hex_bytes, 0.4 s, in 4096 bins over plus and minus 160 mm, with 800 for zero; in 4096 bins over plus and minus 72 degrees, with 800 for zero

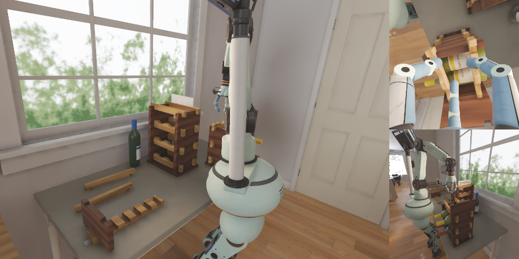R 196 277 1288, 0 100 -1, -8 1 100, 48, tips 0 -32 146, 27 16 147, -28 16 147. Base. Camera 663, 2 30 95, 100 -7 0

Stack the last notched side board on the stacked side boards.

BCE4679568037EF60FA9A800800800800800800800800800800800800
